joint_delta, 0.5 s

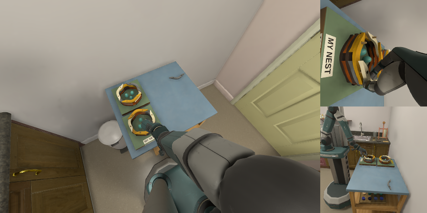R joints -95 19 142 -30 -49, 37 447 95, 42 37 -83, -66 75 0, 4, tips 16 32 124, 16 59 126, 6 44 70. Torso joints 608. Base. Head 62 63. Camera -30 229 740, 21 40 -89, 88 -47 0

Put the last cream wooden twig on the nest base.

R500506499495500496t500503499i500496499m500500500 B500500500
